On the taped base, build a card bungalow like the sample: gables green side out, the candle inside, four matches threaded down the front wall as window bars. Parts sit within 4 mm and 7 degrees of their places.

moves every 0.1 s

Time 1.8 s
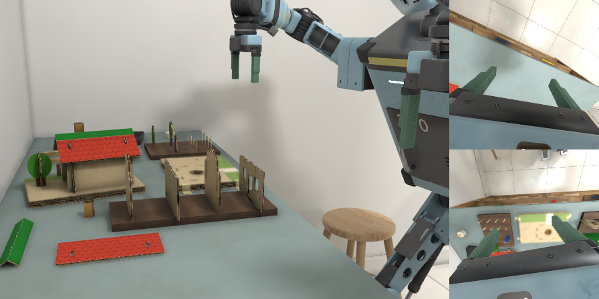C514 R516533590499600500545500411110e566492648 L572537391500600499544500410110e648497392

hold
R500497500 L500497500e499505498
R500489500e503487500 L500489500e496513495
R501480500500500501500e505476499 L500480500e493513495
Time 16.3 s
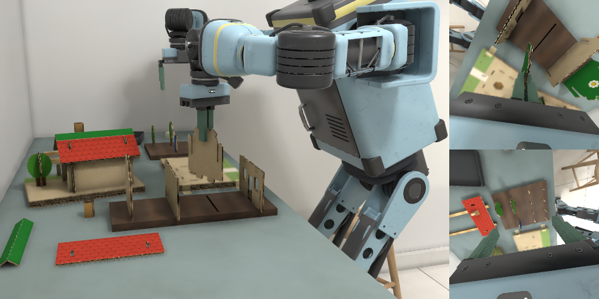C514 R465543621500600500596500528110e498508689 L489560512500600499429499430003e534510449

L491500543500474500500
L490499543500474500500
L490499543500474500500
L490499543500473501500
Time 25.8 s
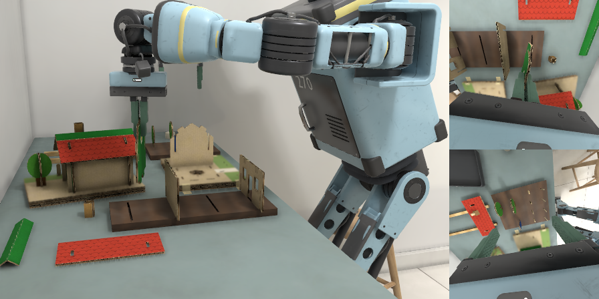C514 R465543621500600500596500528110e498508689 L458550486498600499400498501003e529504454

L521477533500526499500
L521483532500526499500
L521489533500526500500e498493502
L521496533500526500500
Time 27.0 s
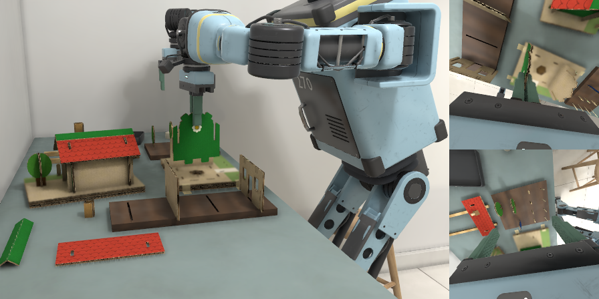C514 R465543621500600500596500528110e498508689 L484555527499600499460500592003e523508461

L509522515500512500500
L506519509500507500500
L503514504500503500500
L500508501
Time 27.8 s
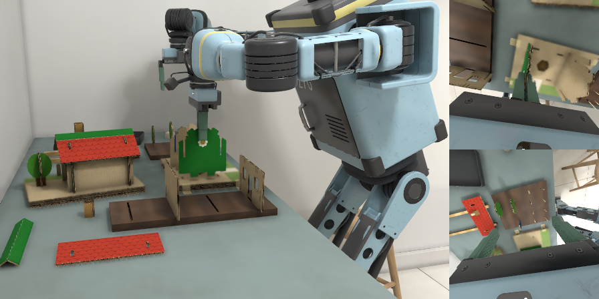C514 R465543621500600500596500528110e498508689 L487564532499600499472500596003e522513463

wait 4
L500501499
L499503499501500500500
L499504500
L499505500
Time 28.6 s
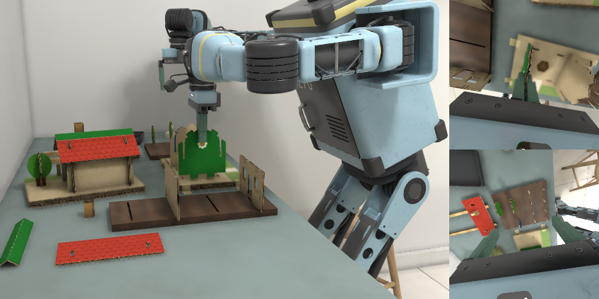C514 R465543621500600500596500528110e498508689 L486565531499600500472500596003e523514463

L500505500
L500506500
L500506500
L500506500
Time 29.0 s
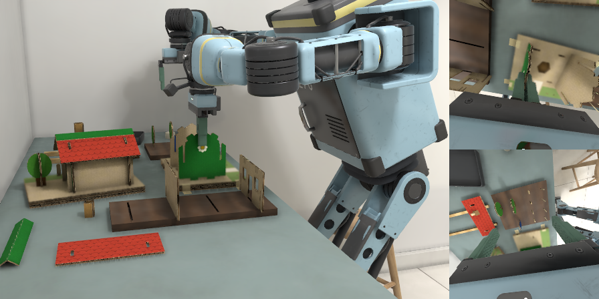C514 R465543621500600500596500528110e498508689 L487568531499600500472500596003e523515463

L500506500
L500505500
L500504500
hold
hold
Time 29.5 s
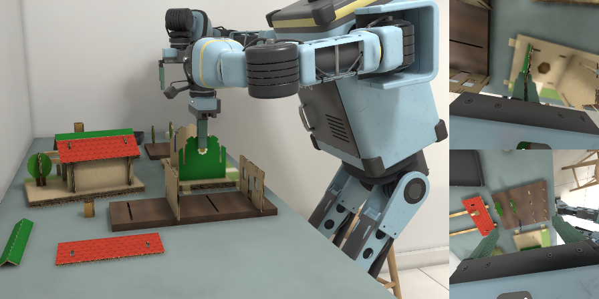C514 R465543621500600500596500528110e498508689 L487569531499600500472500596003e523516463

L500500500
hold
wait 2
L500500500500500500517
hold
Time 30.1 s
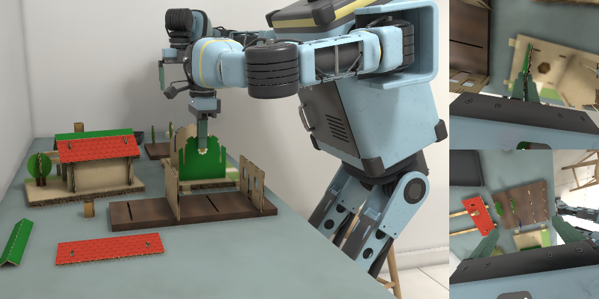C514 R465543621500600500596500528110e498508689 L487569531499600500472500596011e523516463

hold
hold
hold
hold
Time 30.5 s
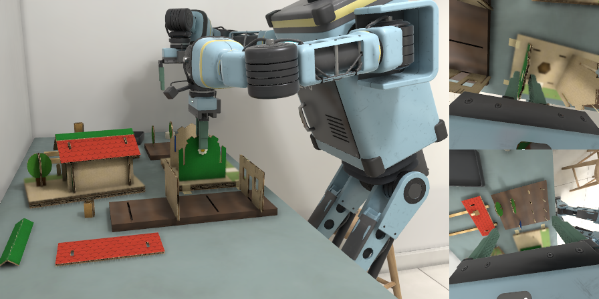C514 R465543621500600500596500528110e498508689 L487569531499600500472500596020e523516463

hold
hold
hold
hold
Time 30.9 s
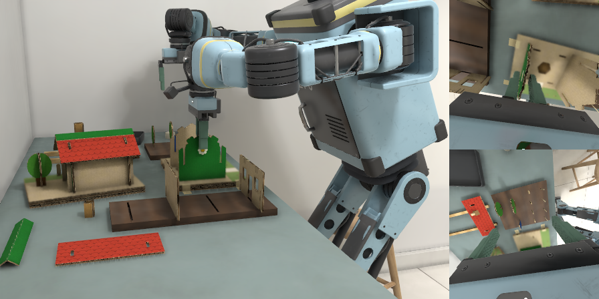C514 R465543621500600500596500528110e498508689 L487569531499600500472500596020e523516463

R497505509500503500460 L500490500
R494511519500506500460 L500478500
R491518530500509500460 L500465500
R489523537500511501471 L499458497500497499500
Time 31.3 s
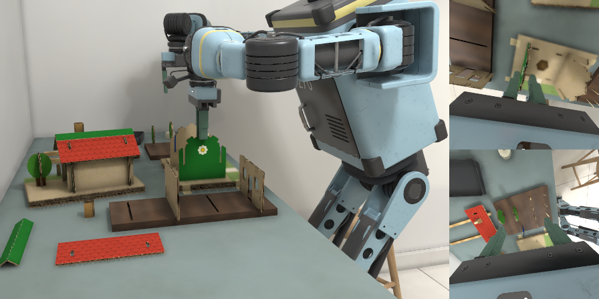C514 R463548629501600500598499520073e502509693 L487561531499600500472500596020e522512462

R486527544500513501500 L496464487500488499500
R484530550500515500500 L493476476500479500500
R483531552500516501500 L492488470500474500500
R483531552500515501500 L492495469500473499500e512494484
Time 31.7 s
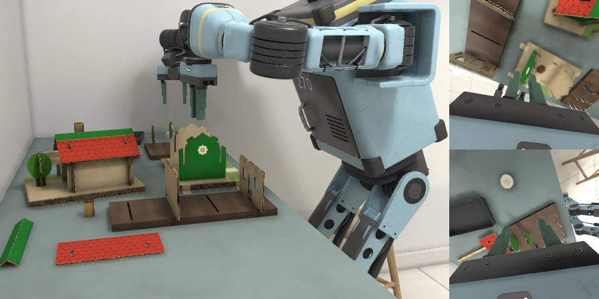C514 R456560649500600500600500498058e513509701 L484549522499600500447499585020e526506458

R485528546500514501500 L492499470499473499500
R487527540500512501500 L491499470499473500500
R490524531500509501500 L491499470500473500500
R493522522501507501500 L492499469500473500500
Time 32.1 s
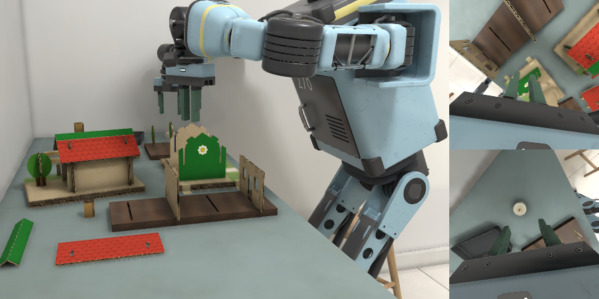C514 R450572667499600499598501481058e518510704 L481548510500600500418500557020e531505451

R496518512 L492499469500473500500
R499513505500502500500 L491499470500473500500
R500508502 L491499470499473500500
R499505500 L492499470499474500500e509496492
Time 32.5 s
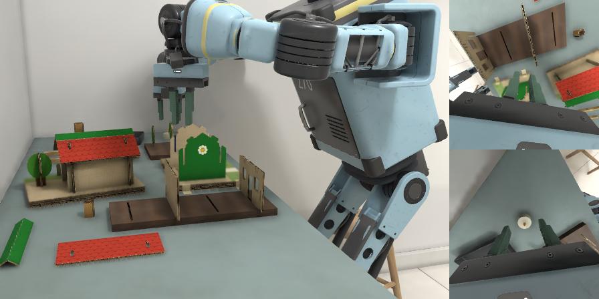C514 R449578670499600499597501477058e518510704 L477548496500600500402500519020e535506447

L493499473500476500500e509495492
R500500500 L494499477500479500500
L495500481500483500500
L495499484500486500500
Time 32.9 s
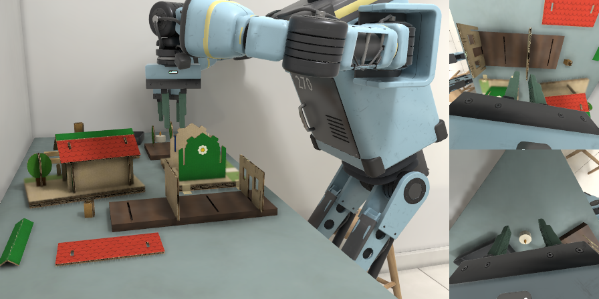C514 R449579670499600499597501477058e518511704 L474547486500600500401500487020e539505444

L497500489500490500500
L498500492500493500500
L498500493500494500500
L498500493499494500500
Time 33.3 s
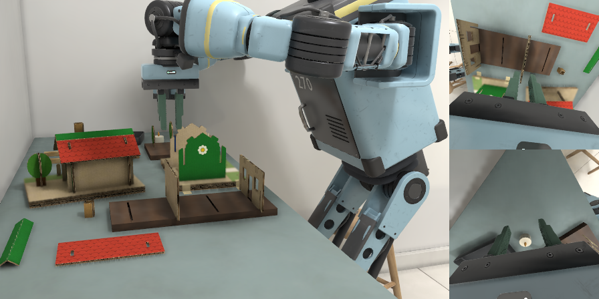C514 R449579670499600499597501477058e518511704 L473547482500600501403500474020e540505443

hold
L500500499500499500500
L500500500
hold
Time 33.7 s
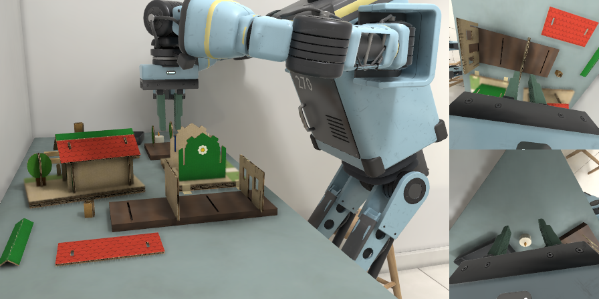C514 R449579670499600499597501477058e518511704 L473547480500600500404500471020e540505443

hold
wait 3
R498501496500504500500
R496501492500510500500
R495501488500514500500
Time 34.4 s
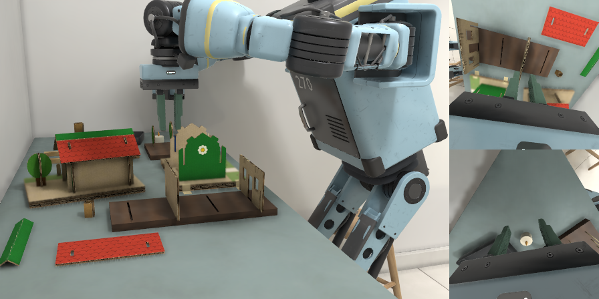C514 R448579668499600499595501470058e517511703 L473547481500600500404500471020e540505443

R494502485500517500500
R492503483500521500500e487503492
R491503481500524500500
R490502480500525500500
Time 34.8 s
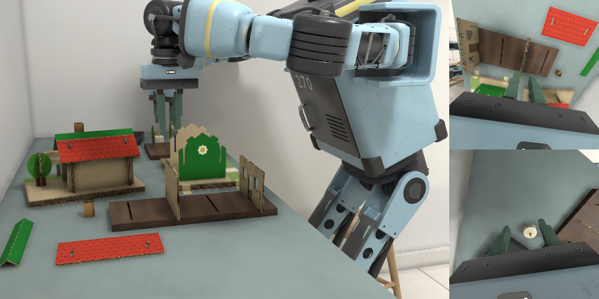C514 R445580661499600499582501443058e512513700 L473547481500600500404500471020e540504443

R491504480500524500500
R491506482500522500500
R493510485500520500500
R496516490501514500500
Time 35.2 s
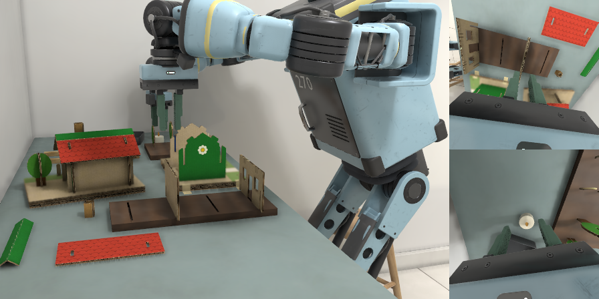C514 R441583653499600499558500419058e506516695 L473547480500600500404500471020e540504443

R498521495501507500500
R499520498
R499514500500501501500
R500508500
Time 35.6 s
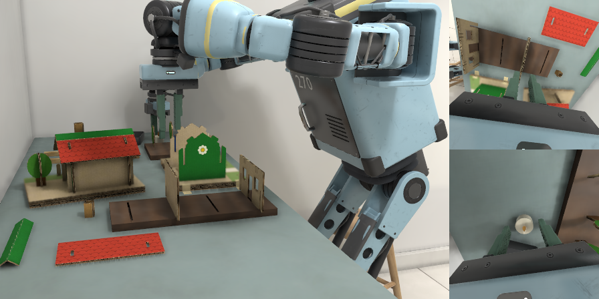C514 R440590652499600500553501415058e504519693 L473547481500600500404500471020e540504443

R500505500
hold
hold
hold
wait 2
